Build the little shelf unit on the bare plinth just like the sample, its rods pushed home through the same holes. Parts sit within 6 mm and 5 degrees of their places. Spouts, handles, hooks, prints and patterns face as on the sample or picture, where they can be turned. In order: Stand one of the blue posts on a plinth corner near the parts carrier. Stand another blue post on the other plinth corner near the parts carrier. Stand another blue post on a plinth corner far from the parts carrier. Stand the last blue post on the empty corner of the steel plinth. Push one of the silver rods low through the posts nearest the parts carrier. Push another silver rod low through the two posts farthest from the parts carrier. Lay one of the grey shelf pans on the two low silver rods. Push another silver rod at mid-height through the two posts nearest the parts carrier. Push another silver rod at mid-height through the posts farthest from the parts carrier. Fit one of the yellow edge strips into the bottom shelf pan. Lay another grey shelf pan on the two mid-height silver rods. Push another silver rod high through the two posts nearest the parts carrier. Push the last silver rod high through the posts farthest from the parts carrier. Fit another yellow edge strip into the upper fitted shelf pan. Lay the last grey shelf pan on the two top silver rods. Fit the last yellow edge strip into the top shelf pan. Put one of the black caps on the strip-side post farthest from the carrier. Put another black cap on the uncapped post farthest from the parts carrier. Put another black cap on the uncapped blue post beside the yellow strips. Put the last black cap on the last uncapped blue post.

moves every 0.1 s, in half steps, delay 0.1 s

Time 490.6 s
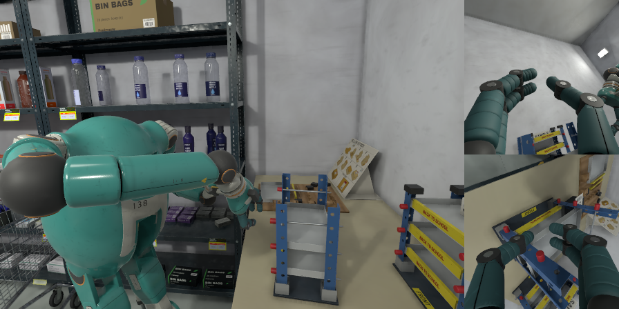C512 R513575413534573559527432568021t500480646i512519647m488519646e430526339 L491552485533417455453527416013t500515645i512485646m488485646e418598562

hold
R500502500 L502502500
R500502500 L502502498
hold
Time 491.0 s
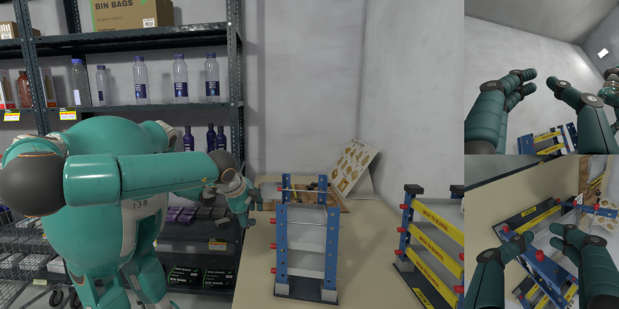C512 R513575413534573559527432568021t500480646i512519647m488519646e430526339 L491553485533417455453527416013t500515645i512485646m488485646e418598562

hold
hold
R492496488498508502500t500502499i500499500
R479490473496520504500t500507498i500495499m500496499
R467482451494532504500t500504500i500497500m500497500e449448475
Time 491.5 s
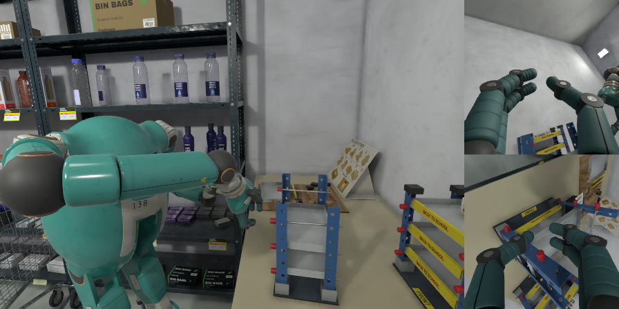C512 R513575413534574558529433568021t500480646i512519647m488519646e429525339 L491553484534417455453527416013t500515645i512485646m488485646e418598562

R456478437494542506500t500505499i500496499m500496499e437436474
R450474427492550510500t500511496i500491497m500491497
R446476423492552512500t500501500i500499500m500499500
R448470423492552510500t500506498i500495499m500496499
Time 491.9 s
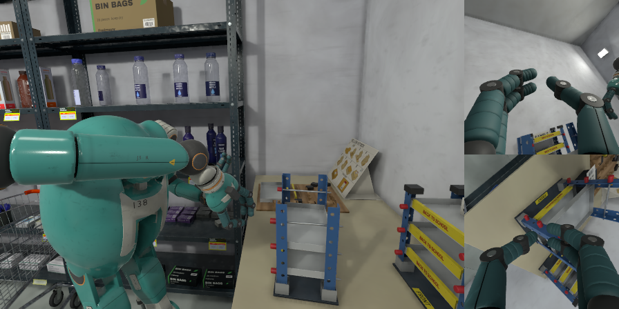C512 R503570397547579539555439557005t500490643i512512645m488513645e412510332 L491553484534417455453527416013t500515645i512485646m488485646e418598562

R448472421492554510500t500493503i500504502m500503502
R448474423492554512500
R450474423492554512500t500494502e446466497
R450474423492552512500e450470499
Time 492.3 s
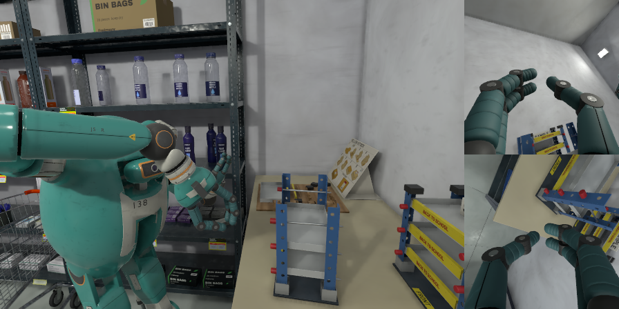C512 R492564379551585514578447534011t500486645i512514646m488514646e399502330 L491553484534417455453527416013t500515645i512485646m488485646e418598562

R450474423494552512500e454478499
R450476421496554512500e458484499
R450472421498554512500e460486501
R450472421500554514500e466486503
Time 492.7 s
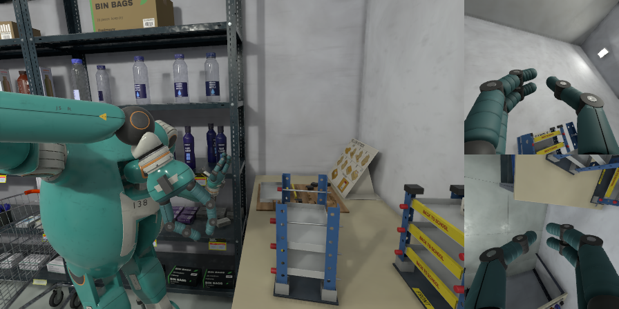C512 R481559361545589491589455502013t500484645i512514646m488514646e389498329 L491553484534417455453527416013t500515645i512485646m488485646e418598562

R450472421500552514500
R454478425500550514500
R458476433500546512500
R469484449500534510500
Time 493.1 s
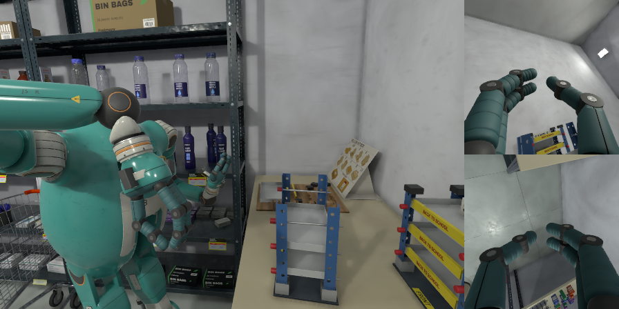C512 R471553344530593477587463467013t500484645i512514647m488514646e383497329 L491553484534417455453527416013t500515645i512485646m488485646e418598562

R481488466500522506500
R492494484
R498498496500504500500
hold
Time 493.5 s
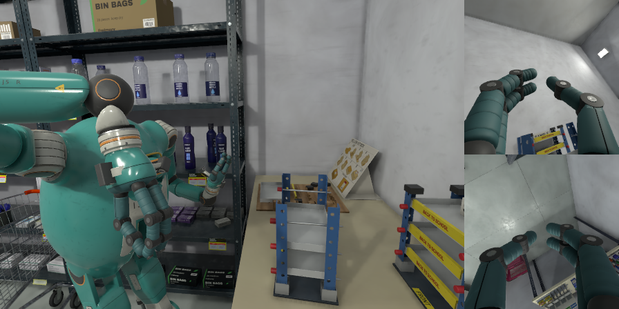C512 R467551338523594474583467455013t500484645i512514647m488514646e382497330 L491553484534417455453527416013t500515645i512485646m488485646e418598562

R500500500
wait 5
B500500501
B501500506
B502501512
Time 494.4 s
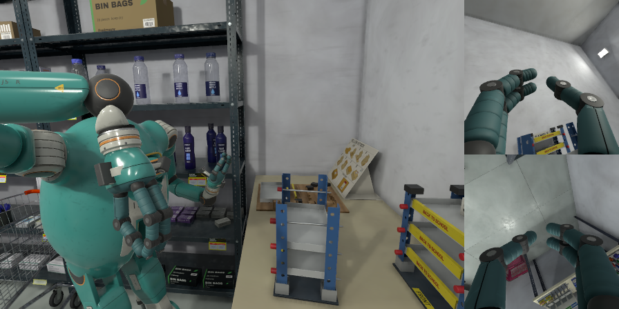C512 R467551338523594474583467455013t500484645i512514647m488514646e383497329 L491553485534417455453527416013t500515645i512485646m488485646e417598562

B504502518
B505502524
B506502531
B507503537
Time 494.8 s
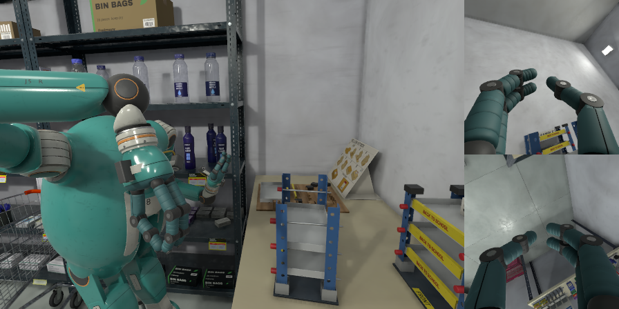C512 R477551342525594475585467460013t500484645i512514647m488514646e394497328 L492553490536417457459527413013t500515645i512485646m488485646e412598563

B508504542
B509504548
B510504553
B511505558
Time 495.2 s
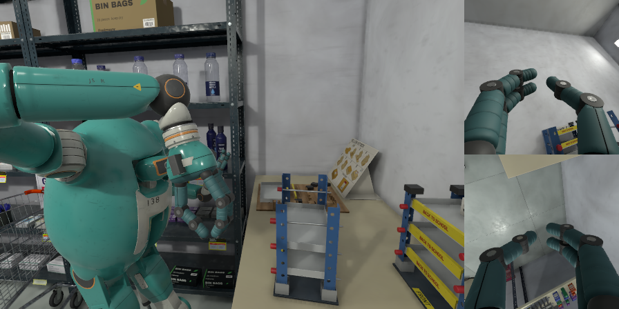C512 R496551353528594479590467472013t500484645i512514647m488514646e417497329 L491553502542417462471527408013t500515645i512485646m488485646e402598563

B511506562
B512506566
B513506570
B514506574
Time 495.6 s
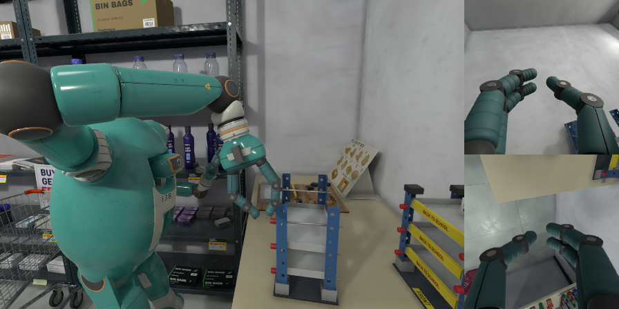C512 R520551374532594484594467489013t500484645i512514647m488514646e449497335 L487553519548417471489527404013t500515645i512485646m488485646e387598562

B514507576
B515507579
B515507582
B515507582
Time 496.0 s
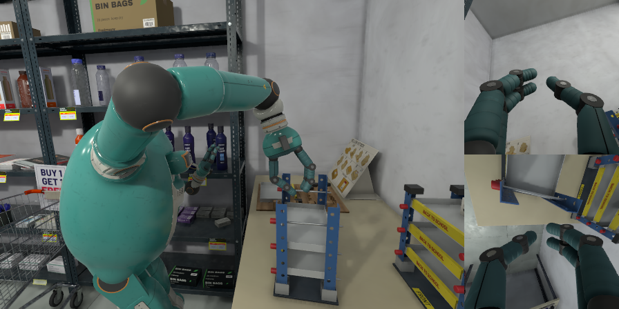C512 R544551405534594492594467512013t500484645i512514647m488514646e485497350 L478553538554417483512527404013t500515645i512485646m488485646e370598556

B515508583
B516508585
B516508585
B516508585
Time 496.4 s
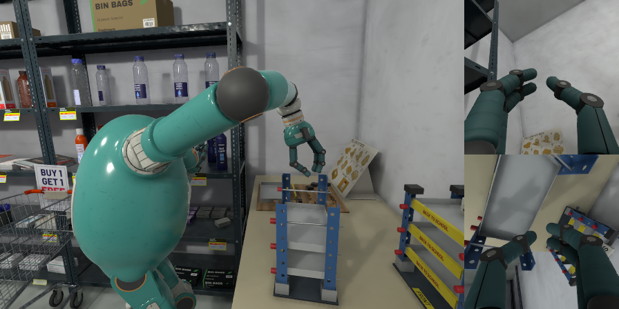C512 R561551443535594501588467535013t500484645i512514647m488514646e517497376 L463553555556417497535527410013t500515645i512485646m488485646e355598546

B515507584
B515507583
B515507581
B515507580
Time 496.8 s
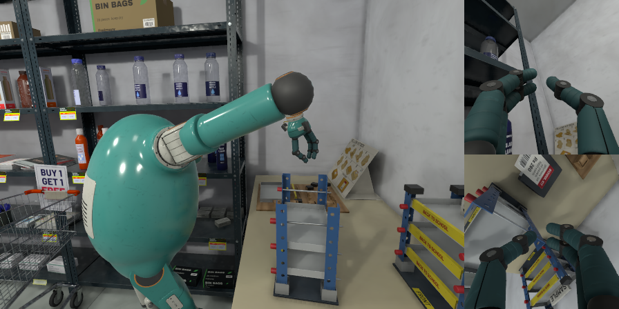C512 R568551484534594510576467556013t500484645i512514647m488514646e542497408 L445553568555417511557527422013t500515645i512485646m488485646e342598532

B514507577
B514507574
B513506571
B512506567
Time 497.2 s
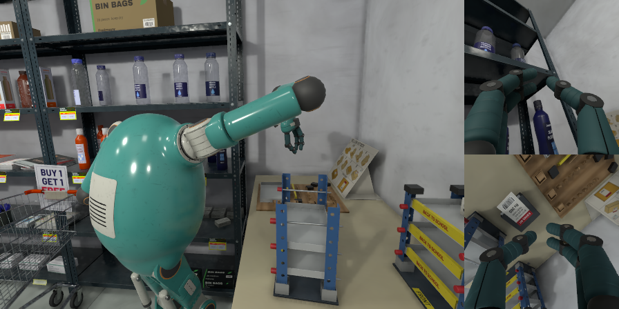C512 R565551522530594517561467572013t500484645i512514647m488514646e557497441 L426553576551417524573527437013t500515645i512485646m488485646e334598517

B512505562
B511505557
B510505552
B509504547
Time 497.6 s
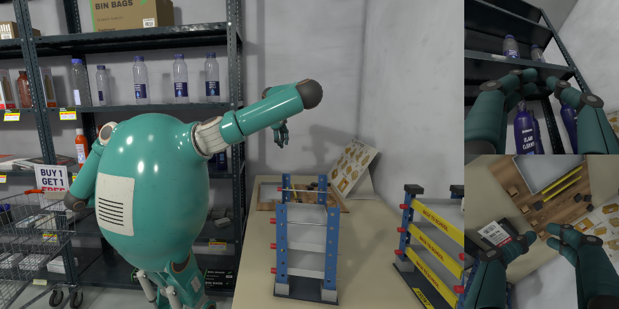C512 R556551552527594523547467582013t500484645i512514647m488514646e563497470 L410553579546417533583527452013t500515645i512485646m488485646e330598505

B508503542
B506503537
B505503531
B505502525
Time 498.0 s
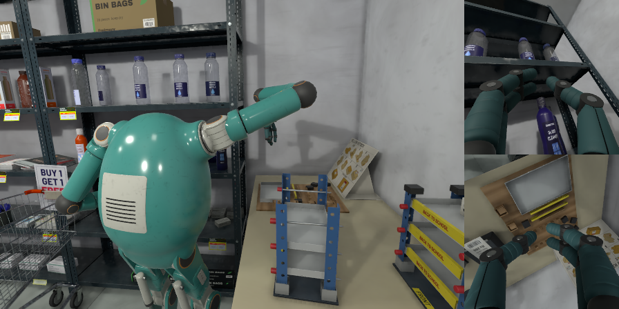C512 R548551568524594526537467587013t500484645i512514647m488514646e564497484 L400553579542417538588527461013t500515645i512485646m488485646e329598498

B504501518
R502500500 B502501511
B501500506
hold
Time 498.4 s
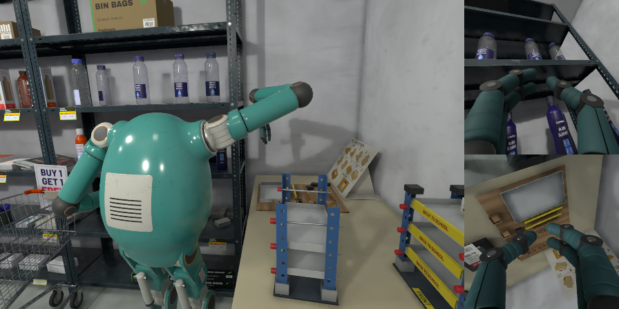C512 R543551577522594527532467589013t500484645i512514647m488514646e564497494 L394553578539417540590527467013t500515645i512485646m488485646e329598493

hold
hold
hold
hold
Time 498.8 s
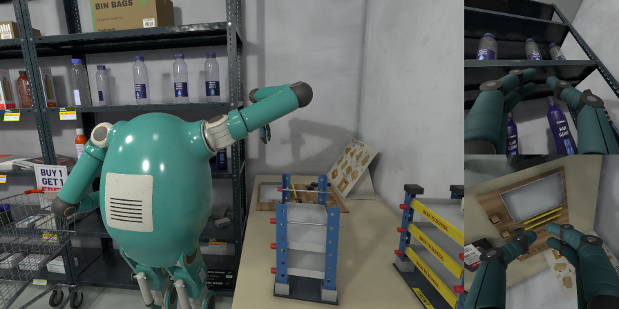C512 R543551577522594527532467589013t500484645i512514647m488514646e564497494 L394553578539417540590527467013t500515645i512485646m488485646e329598493

R506516506498508500500
R514534514496520502500
R525556523492532504500
R531572529490542506500
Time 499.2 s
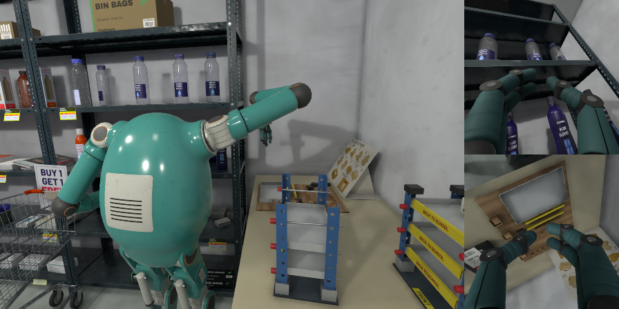C512 R546558580524595521545470584013t500484645i512514647m488514646e564498500 L394553578539417540590527467013t500515645i512485646m488485646e329598493

R537584531490550508500
R543588529490554510500
R549588527492554510500e491532554
R551588525494554510500
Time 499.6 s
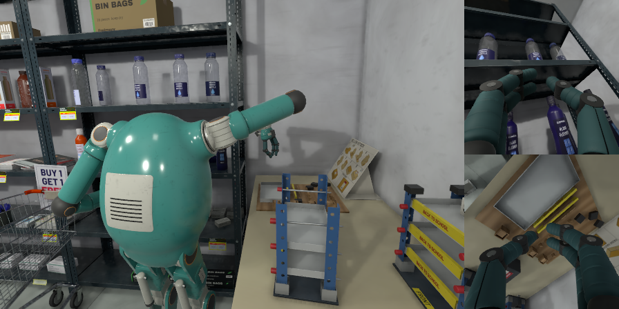C512 R555576586522597504575480563013t500484645i512514647m488514646e562505512 L394553578539417540590527467013t500515645i512485646m488485646e329598493

R551588523494556512500
R551588523494556512500
R553588523496554512500
R553586521496552512500
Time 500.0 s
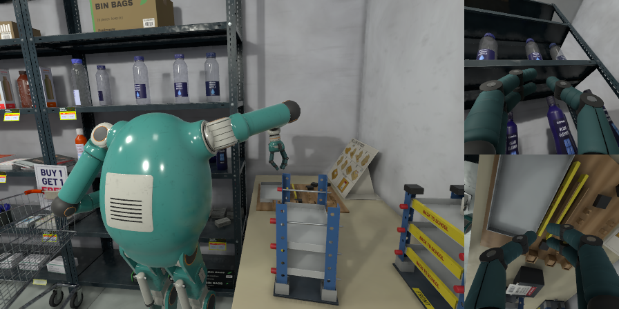C512 R565596591512599492596491527013t500484645i512514647m488514646e560517523 L394553578539417540590527467013t500515645i512485646m488485646e329598493

R550580519496550510500
R544572519496546508500
R536558515498538506500
R526538509498526504500
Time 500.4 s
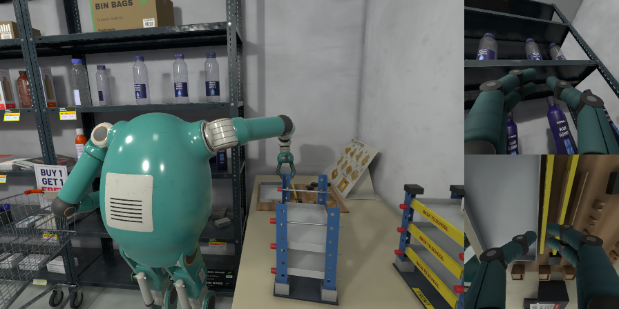C512 R574612594500599486600499493013t500484645i512514647m488514646e554532534 L394553578539417540590527467013t500515645i512485646m488485646e329598493

R514518506500512502500
hold
R502500500
R502500500500500500500
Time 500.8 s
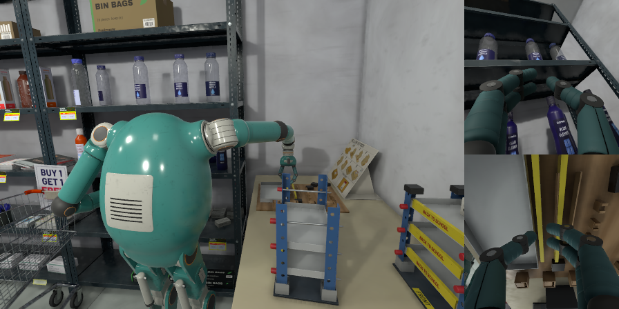C512 R576614595498599486599500488013t500484645i512514647m488514646e551535536 L394553578539417540590527467013t500515645i512485646m488485646e329598493

hold
hold
R498514496
R496528494
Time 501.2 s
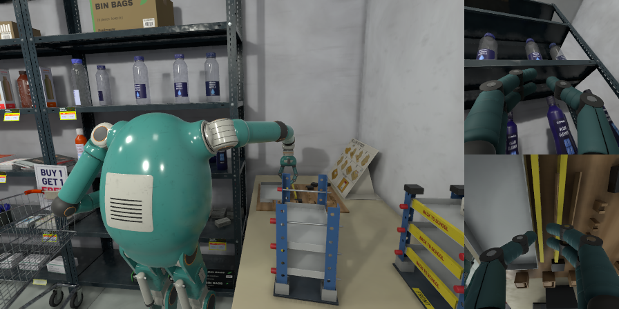C512 R576615595498599486599500488013t500484645i512514647m488514646e551536536 L394553578539417540590527467013t500515645i512485646m488485646e329598493

R496536494
R496532498
R498530498e492512506
R498524498e492508506
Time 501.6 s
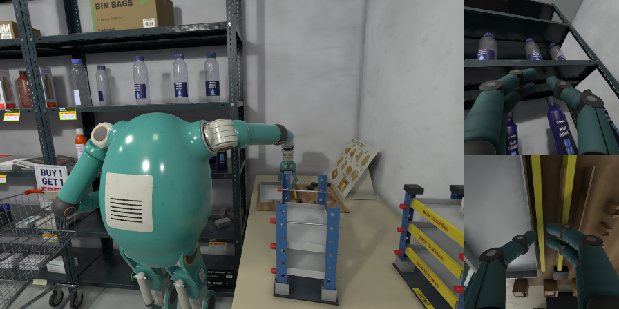C512 R575623594498599486599500488012t500485645i512514647m488514646e550540536 L394553578539417540590527467013t500515645i512485646m488485646e329598493

R500514498
hold
hold
Rt500497502
Rt500500502i500496500m500497500
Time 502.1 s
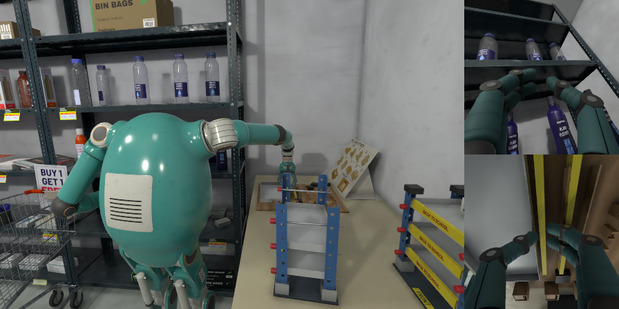C512 R574623594498599486599501488011t500487644i512514647m488514646e550540537 L394553578539417540590527467013t500515645i512485646m488485646e329598493

Rt500501502i500495500m500496500
Rt500502501m500496500
Rt500502501i500499500m500495500
Rt500503501i500500499m500501500
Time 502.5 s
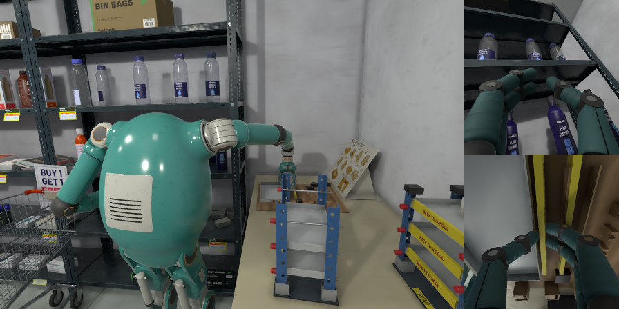C512 R574623594497599487599501488007t500488644i512512647m488512647e550540537 L394553578539417540591527467013t500515645i512485646m488485646e329598493

R504512498t500498501i500498500m500499500
Rt500507497i500490496m500492496
Rt500516491i500482492m500483492
Rt500524486i500478489m500478489
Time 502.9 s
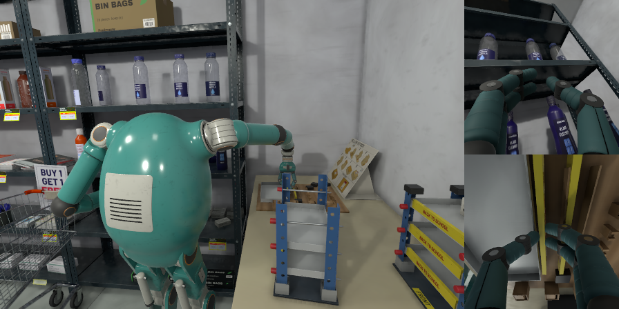C512 R574623594497599486599501488004t500489644i512511647m488511646e550540537 L394553578539417540591527467013t500515645i512485646m488485646e329598493

Rt500522488m500480491
hold
hold
R502498498
R502486498
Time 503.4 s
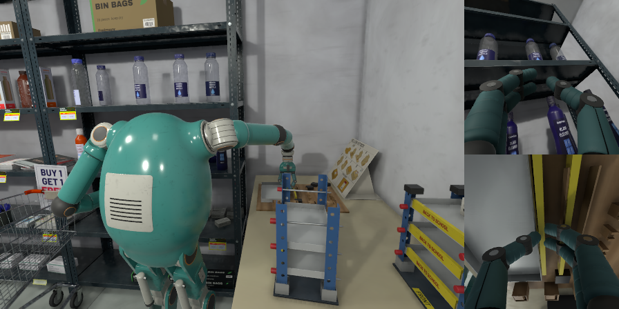C512 R575623594498599486599500488002t500491643i512510646m488510646e550539536 L394553578539417540590527467013t500515645i512485646m488485646e329598493

R502472500
R500462500500500498500t500519490i500482491m500482491
R498466498t500514494i500486494m500486494
R500474498
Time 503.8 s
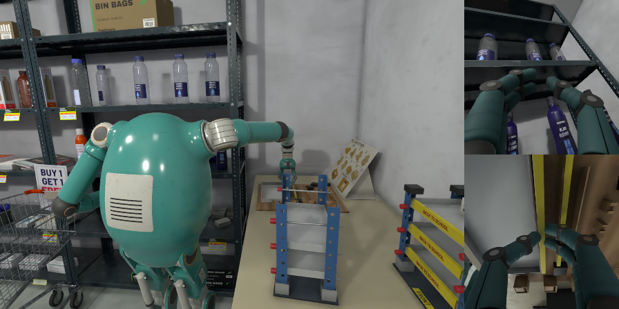C512 R575616594499599486599499488002t500491643i512510646m488510646e552534535 L394552578539417540591527467013t500515645i512485646m488485646e329598493

R500486500
hold
hold
hold
R486502502498500498500
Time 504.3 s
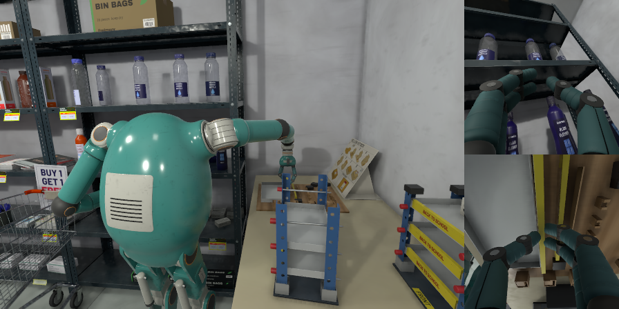C512 R575614594499599486599499488003t500490644i512510646m488510646e553533534 L394553578539417540590527467013t500515645i512485646m488485646e329598493

R470504507496500496500
R460506511496500494500
R458508511
R460512511498500496500
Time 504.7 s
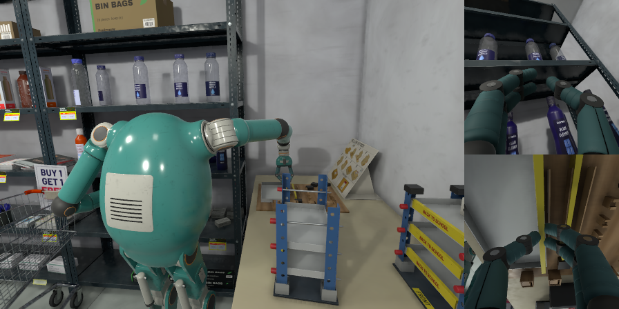C512 R569615595502599484599496488003t500490644i512510646m488510646e551532536 L394553578539417540590527467013t500515645i512485646m488485646e329598493

R468516509498500496500
R480524505
R492532502498500498500
R498530500
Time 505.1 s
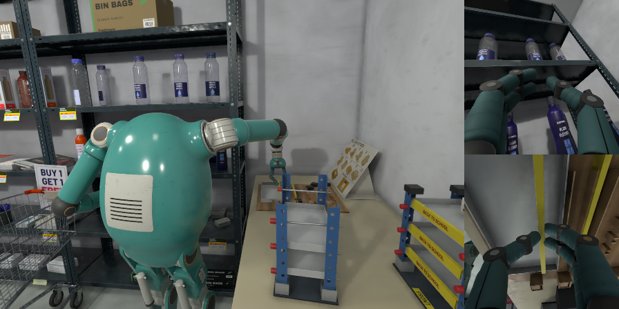C512 R563619597504598483599493488003t500490644i512510646m488510646e549535538 L394553578539417540590527467013t500515645i512485646m488485646e329598493

R500524498
R500516500
R500514500
R500508500
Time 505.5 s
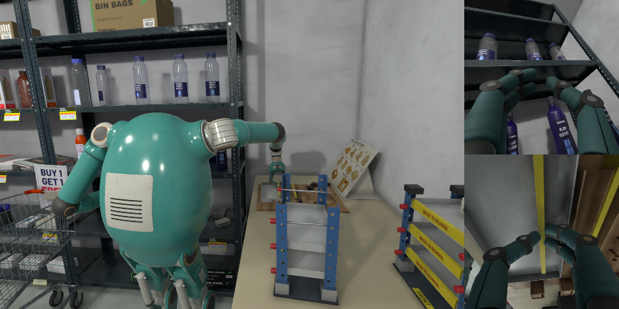C512 R563624597505598482599493488003t500490644i512510646m488510646e548537539 L394553578539417540590527467013t500515645i512485646m488485646e329598493

Rt500517492i500484493m500483492
Rt500519490i500482492m500481491
Rt500521488i500480490m500479489
Rt500516491i500485493m500484492
Rt500505498i500495498m500494498
Rt500499500i500501500m500501500
Rt500498500i500502500m500502500
Rt500498500i500502500m500502500
